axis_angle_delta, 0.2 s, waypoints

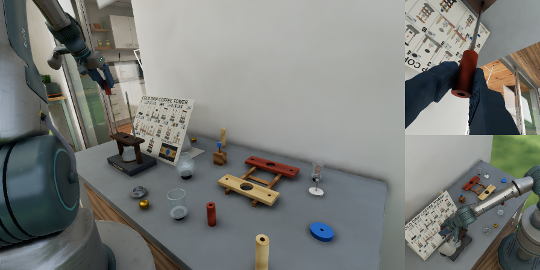R 525 509 354, 54 21 -82, -35 94 1, 21. Base. Camera -23 -320 423, 79 51 -34, 52 -85 -7

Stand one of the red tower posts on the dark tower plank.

position: 0.0 0.0 -0.5; gripper: 1.4
base: 0.0 0.0 0.0
